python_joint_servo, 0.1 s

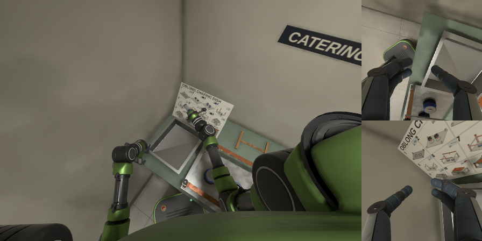R joints 3 -9 96 109 -23 50, 620 -201 279, 84 3 -54, -47 -44 -76, 35, tips 0 -27 146, 12 26 147, -12 26 147. L joints -13 -16 119 17 -67 154, 403 116 224, 0 0 -100, 79 -61 0, 35, tips 0 27 145, 12 -26 147, -12 -26 146. Torso joints 835. Base. Camera 97 -17 1026, 52 -13 -85, -25 -97 0
right.servo_j([0.058, -0.156, 1.675, 1.906, -0.393, 0.870])
right.gripper.move(0.035)
right.move_thumb(0.000, -0.027, 0.146)
right.move_index(0.012, 0.026, 0.147)
right.move_middle(-0.012, 0.026, 0.147)
left.servo_j([-0.225, -0.283, 2.084, 0.301, -1.165, 2.681])
left.gripper.move(0.035)
left.move_thumb(0.000, 0.027, 0.145)
left.move_index(0.012, -0.026, 0.147)
left.move_middle(-0.012, -0.026, 0.146)
torso.move(0.835)
base.move(0.000, 0.000, 0.000)

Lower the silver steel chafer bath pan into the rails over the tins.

right.servo_j([0.045, -0.161, 1.673, 1.825, -0.407, 0.792])
right.gripper.move(0.032)
right.move_thumb(0.000, -0.023, 0.145)
right.move_index(0.012, 0.023, 0.146)
right.move_middle(-0.012, 0.023, 0.146)
left.servo_j([-0.239, -0.284, 2.073, 0.297, -1.150, 2.687])
left.gripper.move(0.028)
left.move_thumb(0.000, 0.022, 0.145)
left.move_index(0.012, -0.021, 0.146)
left.move_middle(-0.012, -0.021, 0.146)
